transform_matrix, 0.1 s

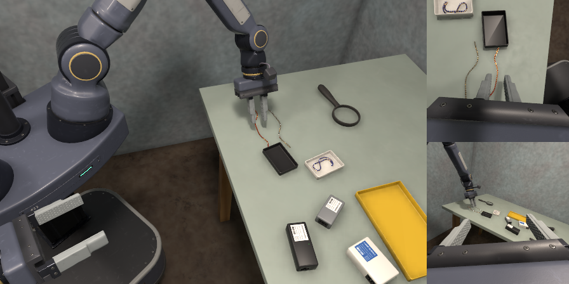R 414 -47 279, 22 97 -7, 92 -18 34, 110. L 373 506 54, 38 -22 -90, -51 -86 0, 24. Camera 741 -121 793, -42 49 -77, 75 66 1
right matrix: -0.319 0.922 0.221 0.414 0.143 -0.184 0.972 -0.047 0.937 0.341 -0.073 0.279; gripper: 0.110
left matrix: 0.772 -0.509 0.380 0.373 -0.459 -0.861 -0.220 0.506 0.439 -0.004 -0.898 0.054; gripper: 0.024

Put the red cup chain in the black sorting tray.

right matrix: -0.320 0.921 0.222 0.414 0.142 -0.185 0.973 -0.047 0.937 0.342 -0.072 0.279
left matrix: 0.773 -0.508 0.380 0.373 -0.458 -0.861 -0.220 0.506 0.439 -0.003 -0.899 0.051
